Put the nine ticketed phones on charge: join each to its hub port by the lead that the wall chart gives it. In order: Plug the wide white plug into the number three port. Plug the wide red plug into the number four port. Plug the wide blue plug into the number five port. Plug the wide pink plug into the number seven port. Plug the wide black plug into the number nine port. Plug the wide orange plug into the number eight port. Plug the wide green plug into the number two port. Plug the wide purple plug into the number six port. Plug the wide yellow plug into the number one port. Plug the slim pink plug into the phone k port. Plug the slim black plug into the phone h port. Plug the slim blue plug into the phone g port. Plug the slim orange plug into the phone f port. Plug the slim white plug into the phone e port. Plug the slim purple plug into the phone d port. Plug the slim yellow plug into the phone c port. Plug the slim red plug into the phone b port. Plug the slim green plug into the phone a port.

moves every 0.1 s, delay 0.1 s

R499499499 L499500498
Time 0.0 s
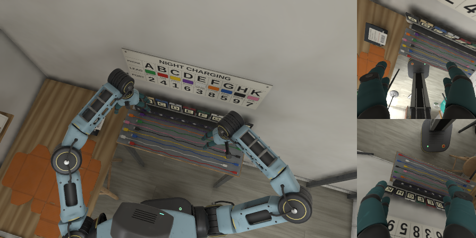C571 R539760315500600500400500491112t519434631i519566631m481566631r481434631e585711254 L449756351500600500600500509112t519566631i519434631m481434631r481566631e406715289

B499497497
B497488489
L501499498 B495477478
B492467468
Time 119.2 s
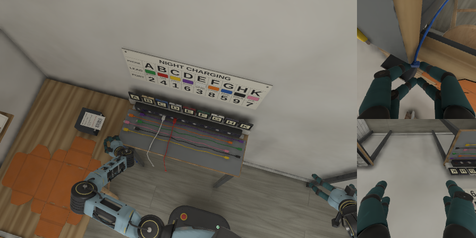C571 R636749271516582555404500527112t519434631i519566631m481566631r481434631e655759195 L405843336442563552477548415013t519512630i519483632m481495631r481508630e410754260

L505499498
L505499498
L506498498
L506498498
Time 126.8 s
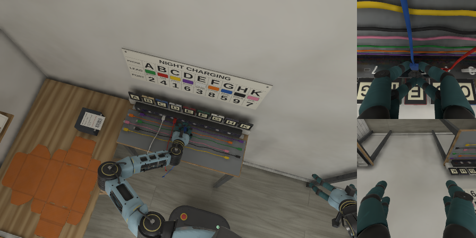C571 R636749271515582555404500527112t519434631i519566631m481566631r481434631e655759195 L505831353523555580404500527012t519510630i519482632m481495630r481507630e428769281

Li499509497
Li499509497
Li499509497
Li499509497
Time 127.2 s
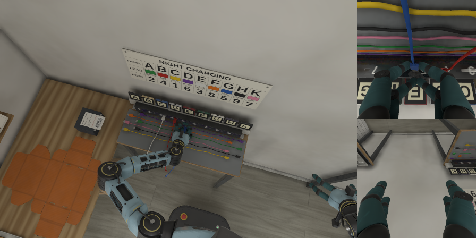C571 R636749271515582555404500527112t519434631i519566631m481566631r481434631e655759195 L505831353523555580404500527012t519510630i519482632m481495630r481507630e428769281

Li499509497
Li499509497
Li499509497
Li499509497
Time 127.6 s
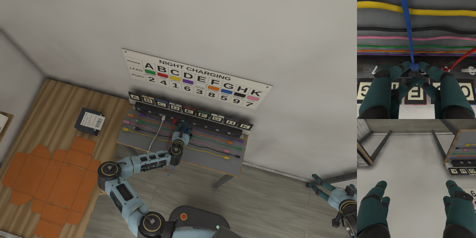C571 R636749271515582555404500527112t519434631i519566631m481566631r481434631e655759195 L505831353523555580404500527012t519510630i519482632m481495630r481507630e428769281

Li499509497
Li499509497
Li499509497
Li499509497
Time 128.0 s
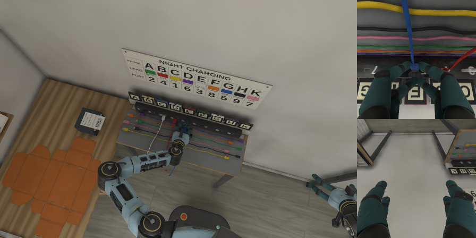C571 R636749271515582555404500527112t519434631i519566631m481566631r481434631e655759195 L505831353523555580404500527012t519510630i519482632m481495630r481507630e428769281

Li499509497
Li499509497
Li499509497
Li499509497
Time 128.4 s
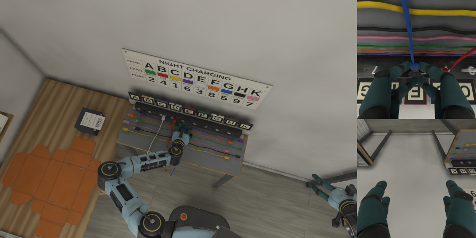C571 R636749271515582555404500527112t519434631i519566631m481566631r481434631e655759195 L505831353523555580404500527012t519510630i519482632m481495630r481507630e428769281

Li499509497
Li499509497
Li499509497
Li499509497
